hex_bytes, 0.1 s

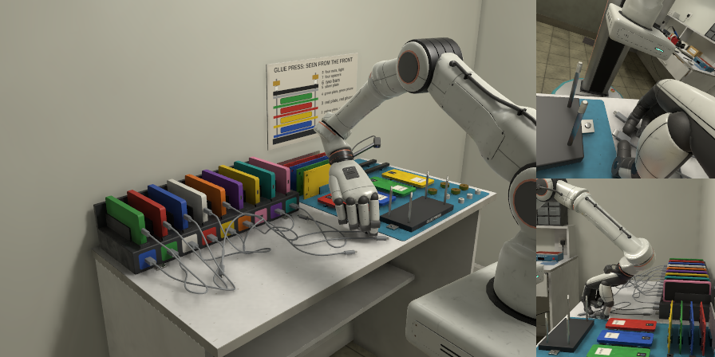R 247 573 1168, 17 98 -8, 12 -10 -99, 3, tips 24 47 154, 26 82 157, 9 62 105, -14 57 93, -31 56 85. Base. Camera 572, -1 34 94, 100 2 0

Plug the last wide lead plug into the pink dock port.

800800800800800800FFF8008127FA8017F17F68007FA7ED8008007F18008067F3800800800
